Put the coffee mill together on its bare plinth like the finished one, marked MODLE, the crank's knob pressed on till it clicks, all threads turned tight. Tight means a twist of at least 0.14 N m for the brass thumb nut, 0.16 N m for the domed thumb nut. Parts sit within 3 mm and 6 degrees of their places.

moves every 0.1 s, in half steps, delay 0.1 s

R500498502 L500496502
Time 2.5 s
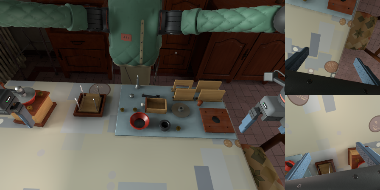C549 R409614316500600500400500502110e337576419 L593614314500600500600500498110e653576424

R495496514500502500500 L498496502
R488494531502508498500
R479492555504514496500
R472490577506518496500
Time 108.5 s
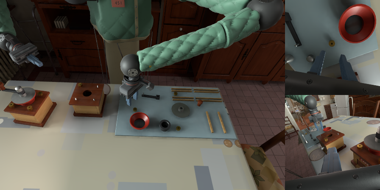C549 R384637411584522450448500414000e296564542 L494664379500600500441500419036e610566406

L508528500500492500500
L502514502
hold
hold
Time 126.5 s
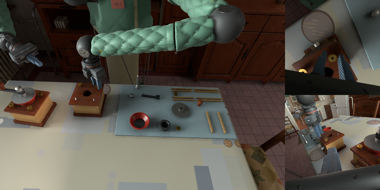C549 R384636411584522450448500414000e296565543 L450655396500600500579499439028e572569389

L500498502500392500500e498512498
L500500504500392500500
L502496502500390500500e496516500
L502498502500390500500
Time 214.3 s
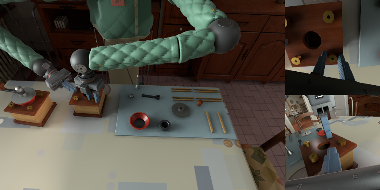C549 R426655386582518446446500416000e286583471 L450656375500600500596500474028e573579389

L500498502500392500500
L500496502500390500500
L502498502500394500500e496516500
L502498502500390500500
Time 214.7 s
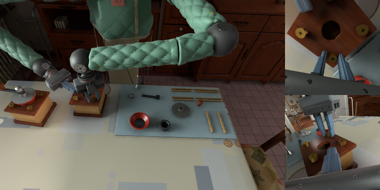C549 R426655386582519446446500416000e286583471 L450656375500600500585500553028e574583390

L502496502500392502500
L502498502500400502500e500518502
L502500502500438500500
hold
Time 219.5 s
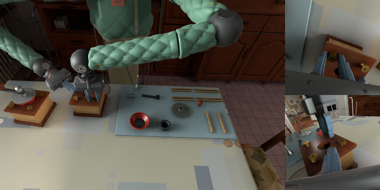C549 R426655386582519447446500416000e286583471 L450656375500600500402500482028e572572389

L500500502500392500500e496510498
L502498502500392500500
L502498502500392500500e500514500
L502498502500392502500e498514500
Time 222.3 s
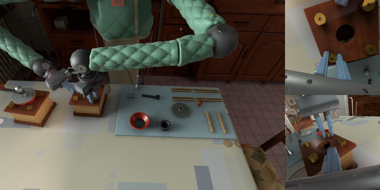C549 R426655386582519446446500416000e286584472 L450656375500600500561500579019e574584390

L502498500500608500500e494488498
L502498500498608500500
L500498500498610500500
L500498500498606500500e494488498
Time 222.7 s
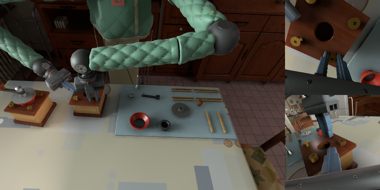C549 R426655386582519446446500416000e286583471 L450656375500600500600500509019e574581389

Re501498490 L500498500498578500500
L500498500498552500500
R498520504 L500498500498540500500
L500498500500536500500e492494498
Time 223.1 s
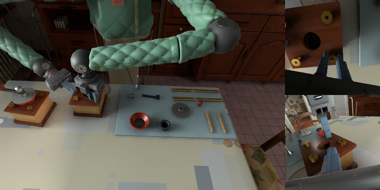C549 R426655386582519446446499416000e286583471 L450656375500600500590500457019e573579389

R496518502 L500498500500536500500
L500498500498536500500
L500498500498536500500
L500498502498536500500
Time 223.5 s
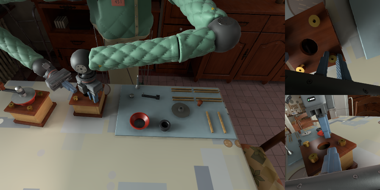C549 R426655386582519446446500416000e286583471 L450656375500600500576500435019e573578389

L500498502498536500500
L500498502500536500500
L500498502500538500500e492494498
L500498502500538500500
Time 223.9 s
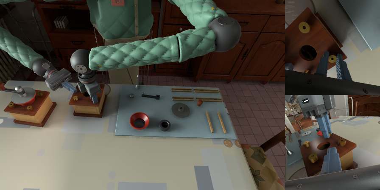C549 R426655386582519446446499416000e286583471 L450656375500600500556500417019e573578389

L500498502500536502500
L500498502500536502500
L500498502500536500500
L498498502500536500500
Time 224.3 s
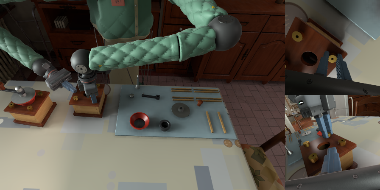C549 R426655386582519446446499416000e286583471 L450656375500600500531500405019e573576389

L498498502498536500500
L500498502498538502500e492494498
Re503502490 L500498502500538500500
L502498502500536500500
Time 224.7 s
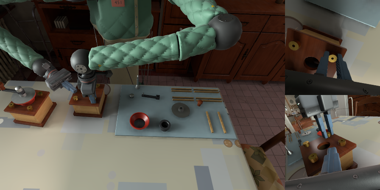C549 R426655386582519446446499416000e286584472 L450656375499600500504500400019e573575389

L500498502500534500500
L502498502500536500500
R498520504 L502498502500536500500
L502498502500536500500
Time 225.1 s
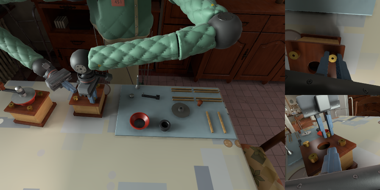C549 R426655386582519446446499416000e286583471 L450656375500600500478500403018e572574389

L502498502500556500500
L502498502498586500500
L502498502498586500500e492492498
L502498502500562500500
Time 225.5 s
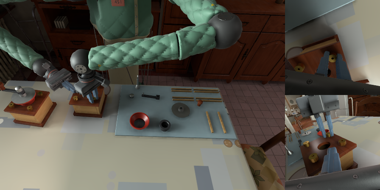C549 R426655386582519446446499416000e286583471 L450656375500600500434500425018e572574389

L502498502500542500500
L502498502500538500500
L502498502498538500500
L502498502498538500500
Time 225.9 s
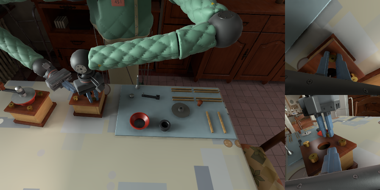C549 R426655386582518446446499416000e286583471 L450656375500600500414500450018e572573389

L502498502500488500500
hold
hold
hold
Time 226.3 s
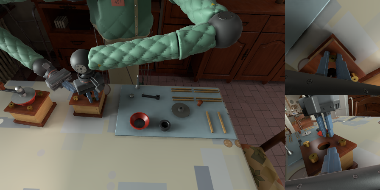C549 R426655386582518446446499416000e286583471 L450656375500600500414500449018e572573389

hold
L502498502500512500500
L502498502500526500500
L502498502500534500500e492496498
L502498502500534500500
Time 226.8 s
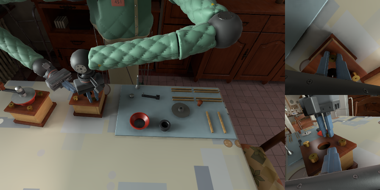C549 R426655386582518446446499416000e286583471 L450656375500600500410500456018e572573389

L502498502500522500500
hold
hold
L502498502500510500500
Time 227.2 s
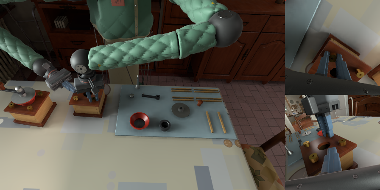C549 R427655386582518446446499416000e286583471 L450656375500600500405500470018e572572389

L502498502500516500500
L500498502500520500500
L500498502500520500500
L500498502500514500500
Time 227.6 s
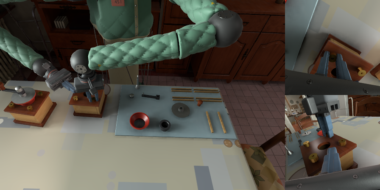C549 R427655386582518446446499416000e286583471 L450656375500600500402500479018e572573389

hold
hold
L502498502500510500500
L502498502500516500500
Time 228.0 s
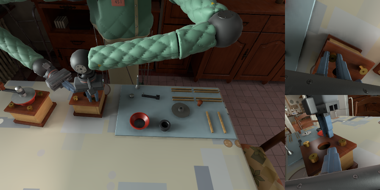C549 R427655386582519446446499416000e286583471 L450656375500600500401500484018e572573389

L502498502500520500500
L500498502500520500500
hold
hold
